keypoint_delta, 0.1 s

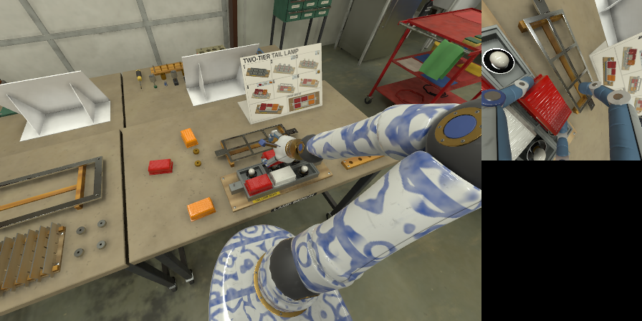R 126 583 502, -24 74 63, 66 -36 66, 83, tips 0 -57 147, 33 19 146, -46 28 147. Base. Camera 1548, 0 79 61, 100 0 0

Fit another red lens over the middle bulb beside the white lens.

R499501499511494511491505490t500511500i500500500m510487499
